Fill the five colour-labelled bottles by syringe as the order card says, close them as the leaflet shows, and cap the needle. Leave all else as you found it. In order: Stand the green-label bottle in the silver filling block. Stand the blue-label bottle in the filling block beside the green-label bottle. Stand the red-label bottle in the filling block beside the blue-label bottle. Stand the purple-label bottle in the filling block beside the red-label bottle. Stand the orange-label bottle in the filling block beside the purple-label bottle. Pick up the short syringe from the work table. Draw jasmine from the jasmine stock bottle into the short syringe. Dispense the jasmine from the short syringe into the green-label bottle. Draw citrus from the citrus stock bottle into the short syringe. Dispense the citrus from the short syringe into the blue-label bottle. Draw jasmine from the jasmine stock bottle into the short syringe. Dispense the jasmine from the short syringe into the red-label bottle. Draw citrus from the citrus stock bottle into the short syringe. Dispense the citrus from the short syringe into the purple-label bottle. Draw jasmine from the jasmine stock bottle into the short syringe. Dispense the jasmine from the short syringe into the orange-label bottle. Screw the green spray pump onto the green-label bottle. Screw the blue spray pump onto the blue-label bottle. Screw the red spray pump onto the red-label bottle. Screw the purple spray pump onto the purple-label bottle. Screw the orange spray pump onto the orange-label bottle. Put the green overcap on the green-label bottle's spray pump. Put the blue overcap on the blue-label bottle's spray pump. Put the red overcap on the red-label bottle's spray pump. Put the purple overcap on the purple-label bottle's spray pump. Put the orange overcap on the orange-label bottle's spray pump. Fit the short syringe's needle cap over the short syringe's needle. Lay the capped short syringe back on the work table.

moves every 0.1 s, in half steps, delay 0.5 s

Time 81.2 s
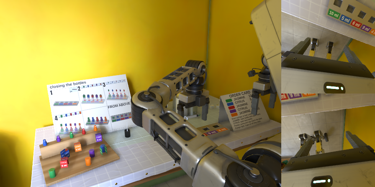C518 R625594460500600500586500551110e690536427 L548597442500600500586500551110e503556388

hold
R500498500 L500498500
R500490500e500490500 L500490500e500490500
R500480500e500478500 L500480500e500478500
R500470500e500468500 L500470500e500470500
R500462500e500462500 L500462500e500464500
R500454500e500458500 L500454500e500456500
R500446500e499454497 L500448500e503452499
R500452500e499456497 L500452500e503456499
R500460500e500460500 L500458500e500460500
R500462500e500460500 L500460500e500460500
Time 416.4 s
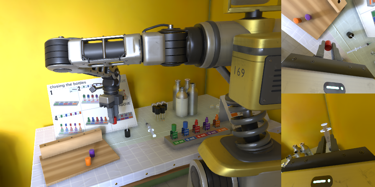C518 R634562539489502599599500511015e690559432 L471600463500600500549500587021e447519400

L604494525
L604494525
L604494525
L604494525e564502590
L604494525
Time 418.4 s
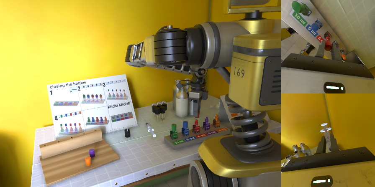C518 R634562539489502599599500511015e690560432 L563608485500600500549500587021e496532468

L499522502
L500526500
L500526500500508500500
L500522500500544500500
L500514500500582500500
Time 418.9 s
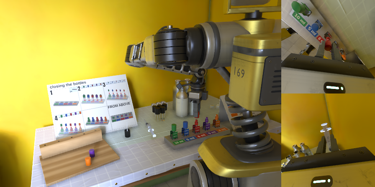C518 R634562539489502599599500511015e690560432 L563608485500600500549500587021e495532468

L502510501501600498500
L500508500500604500500
L500506500500604500500e508480506
L500502500500602500500
L500502500500602500500
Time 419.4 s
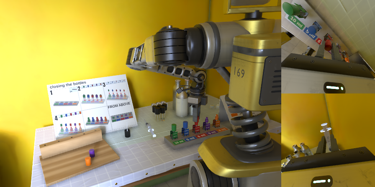C518 R634562539489502599599500511015e690560432 L562614485500600500561500579021e497535468

L500504500500596500500
L500502500500562500500
L500500500
hold
hold
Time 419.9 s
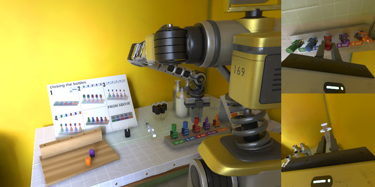C518 R634562539489502599599500511015e689559431 L562616485501600500600499495021e499531469

L500506500
L500514500
L500516500
L498518499
L498520499
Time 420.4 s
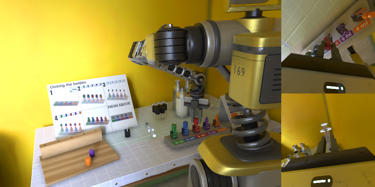C518 R634562539489502599599500511015e689559431 L563617485501600500587499451021e500529470

hold
hold
L498508499
L498500499500502500511
hold
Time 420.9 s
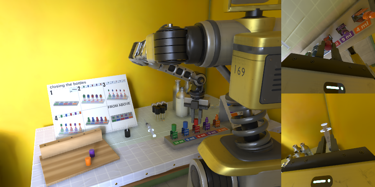C518 R634562539489502599599500511015e689559431 L563618485501600500587499451021e500530470

hold
L500498500
L500494500
L497472501500498500500
L489450498500496500500
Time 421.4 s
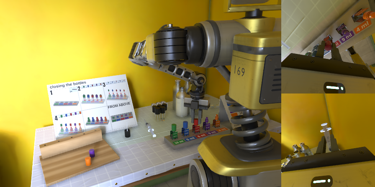C518 R634562539489502599599500511015e689559431 L563618485500600500587499451029e500530470

L462444488500490500500
L431448477500482500500
L411458471499478502500
L403468468499476502503
L399478467500474500500
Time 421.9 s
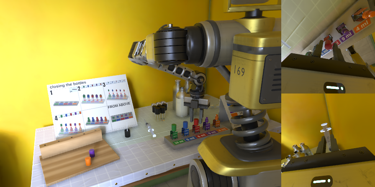C518 R634562539489502599599500511015e690559431 L562614485501600500587500451032e498527470

L399486467500474500500
L397494466497474501500
L396502468497474501500e427490416
L396504468500474500500e432492408
L397504466500474500500e441498402
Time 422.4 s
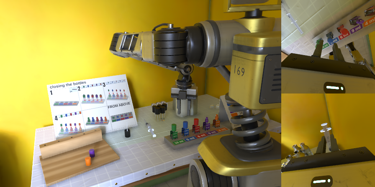C518 R634562539488502599599500512015e690559431 L544602479500600500594500466032e480519462

L397504466499476502500e449500397
L396506468499476502500e460502395
L396506468499474502500
L397506466501474503503
L397506466502474501500
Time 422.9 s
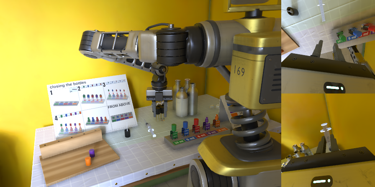C518 R634562539489502599599500511015e690559431 L515601470501600500599499490035e457516438

L398508469500474500500
L398514469499474502500
L399522467499476502500
L401530468500476500500
L405538469500474500500
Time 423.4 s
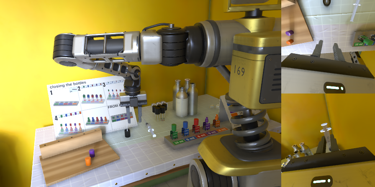C518 R634562539489502599599500511015e689559431 L484602460500600500599500516038e447518403

L414548473499476502500
L427556476499480502500
L454558486502488501500
L480552494502496501500
L494532498
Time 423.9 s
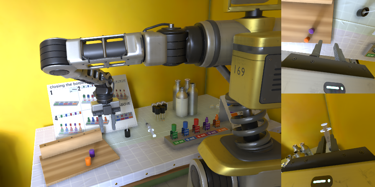C518 R634562539489502599599500511015e689559431 L457608451501600500592499539038e448519388

hold
hold
hold
hold
L502500501
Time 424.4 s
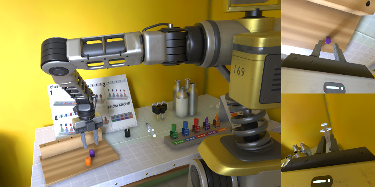C518 R634562539489502599599500511015e689559431 L443622447500600500586500551038e447519393

L502500501
L502500501
hold
hold
hold
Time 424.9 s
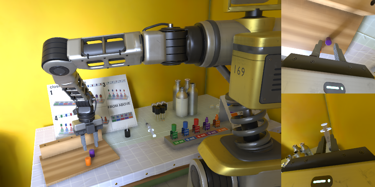C518 R634562539489502599599500511015e689559431 L443623447500600500586500550038e447519393

hold
hold
L500518500
L500536500500498500492
L500540500
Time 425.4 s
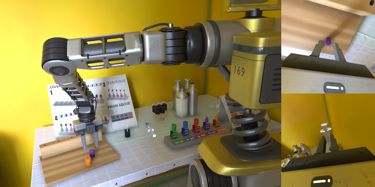C518 R634562539489502599599500511015e689559431 L443623447500600500586500550038e447519394

L500530500
L500516500
hold
hold
L500500500500500500483
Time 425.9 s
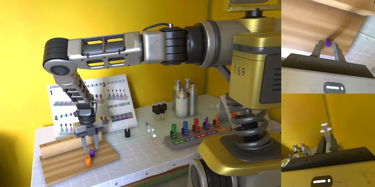C518 R634562539489502599599500511015e689559431 L443627447500600500586500551030e447520397

hold
hold
hold
hold
hold
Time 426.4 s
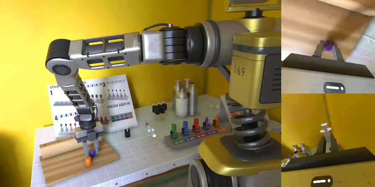C518 R634562539489502599599500511015e689559431 L443631447500600500586500551030e447521400

hold
hold
hold
hold
hold
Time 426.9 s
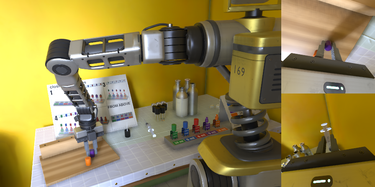C518 R634562539489502599599500511015e689559431 L443631447500600500586500551021e447521400

hold
hold
hold
hold
hold
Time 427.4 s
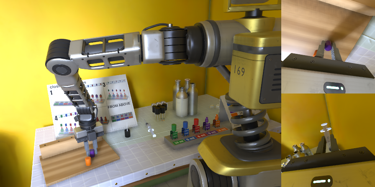C518 R634562539489502599599500511015e689559431 L443631447500600500586500551021e447521400

hold
hold
hold
hold
hold
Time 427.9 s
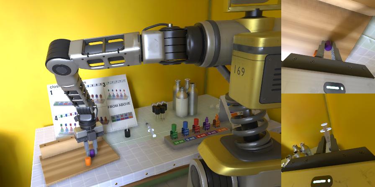C518 R634562539489502599599500511015e689559431 L443631447500600500586500551021e447521400

hold
hold
hold
hold
hold
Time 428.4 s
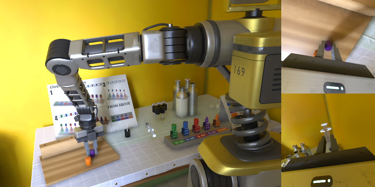C518 R634562539489502599599500511015e689559431 L443631447500600500586500551021e447521400

hold
hold
hold
hold
hold
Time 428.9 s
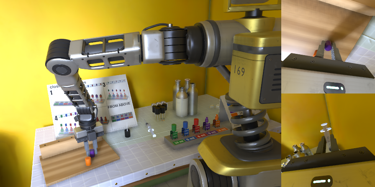C518 R634562539489502599599500511015e689559431 L443631447500600500586500551021e447521400

hold
hold
hold
hold
hold
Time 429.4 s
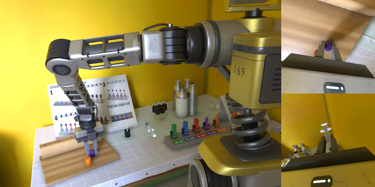C518 R634562539489502599599500511015e689559431 L443631447500600500586500551021e447521400

hold
hold
L500474500
L500448500
L500434500
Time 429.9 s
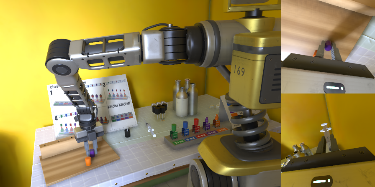C518 R634562539489502599599500511015e689559431 L443631447500600500586500551021e447521400

L506432502
L526436508
L549444517
L572456525
L591466530
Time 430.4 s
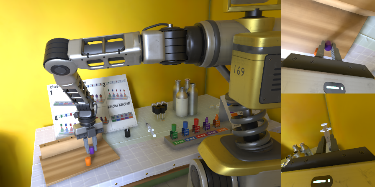C518 R634562539489502599599500511015e689559431 L443625447500600500586500551021e447520396

L598472533
L598472533
L597470532
L597470532
L598472533
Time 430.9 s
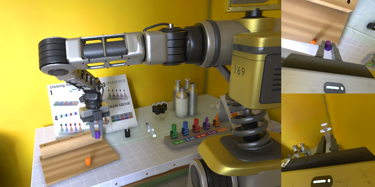C518 R634562539489502599599500511015e689559431 L453609450500600500586500551021e448518388

L598472533
L598470531
L597470532
L597470532
L597472532e539494599
